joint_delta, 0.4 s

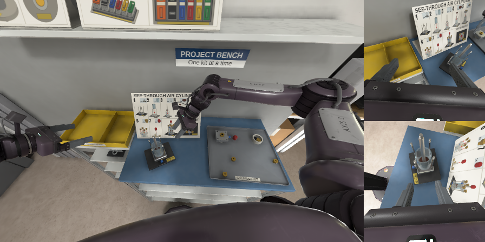R joints 92 43 -100 100 -55 19 -126, 483 -53 206, -6 52 -85, 99 11 0, 47. L joints 87 105 -92 121 -34 20 -107, 477 331 309, 61 -54 -57, -67 -75 0, 110. Torso joints 846. Base. Camera 132 -13 703, 64 -12 -76, -19 -98 0

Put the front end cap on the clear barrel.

R480642490513515518445507 L500499500498500500500500 B500500500
